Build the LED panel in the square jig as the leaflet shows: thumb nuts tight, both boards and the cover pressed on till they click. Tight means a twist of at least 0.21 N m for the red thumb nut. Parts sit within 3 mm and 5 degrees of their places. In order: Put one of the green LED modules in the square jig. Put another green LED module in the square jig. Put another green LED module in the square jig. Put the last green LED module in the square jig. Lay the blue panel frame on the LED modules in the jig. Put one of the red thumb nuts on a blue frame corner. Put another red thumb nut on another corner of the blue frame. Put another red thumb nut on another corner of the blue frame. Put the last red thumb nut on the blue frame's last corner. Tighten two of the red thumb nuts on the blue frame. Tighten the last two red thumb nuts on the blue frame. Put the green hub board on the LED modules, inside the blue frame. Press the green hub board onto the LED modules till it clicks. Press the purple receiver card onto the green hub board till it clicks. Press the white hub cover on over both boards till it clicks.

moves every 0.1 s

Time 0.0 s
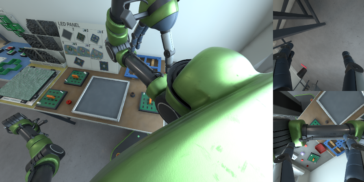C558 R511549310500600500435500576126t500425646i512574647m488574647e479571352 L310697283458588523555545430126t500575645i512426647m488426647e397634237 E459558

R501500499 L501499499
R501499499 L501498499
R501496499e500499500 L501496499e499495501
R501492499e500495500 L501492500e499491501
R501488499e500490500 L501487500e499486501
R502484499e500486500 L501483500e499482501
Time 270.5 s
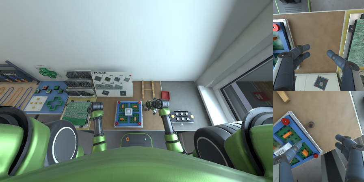C560 R529709317500600499589500454090t500446645i512553647m488553647e559656224 L412712307500600500401500514044t500531645i512470647m488470646e451655221 E500560

R586503495500524499500
R587504496500524499500
R586505496500523499500
R583505496500522499500
R577505497500521499500
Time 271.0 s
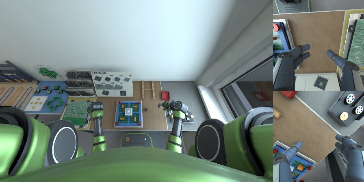C560 R567710315499600500567500425090t500446645i512553647m488553647e547655222 L412712308500600500401500514044t500531645i512470647m488470646e451655221 E500560

R566505497501518499500
R555505497500515499500
R541504498500511499500
R529502499500508499500
R517501499
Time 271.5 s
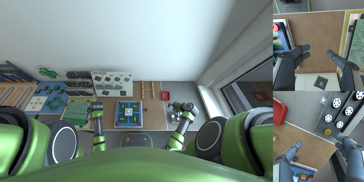C560 R586712315499600500552501414090t500446645i512553647m488553647e545656230 L412712307500600500401500514044t500531645i512470647m488470646e451655221 E500560

hold
hold
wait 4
R500501499
hold
hold
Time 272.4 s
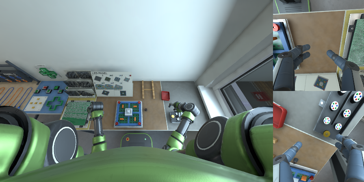C560 R587712315500600500551500414090t500446645i512553647m488553647e545656230 L412712307500600500401500514044t500531645i512470647m488470646e451655221 E500560

hold
hold
hold
hold
hold
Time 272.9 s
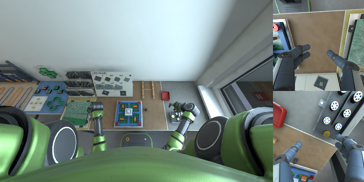C560 R587712315500600500551500414090t500446645i512553647m488553647e545656230 L412712307500600500401500514044t500531645i512470647m488470646e451655221 E500560

hold
hold
hold
hold
hold
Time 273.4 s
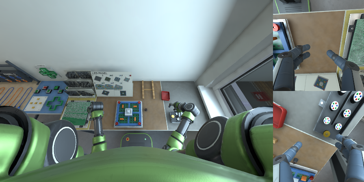C560 R587712315500600500551500414090t500446645i512553647m488553647e545656230 L412712307500600500401500514044t500531645i512470647m488470646e451655221 E500560

done
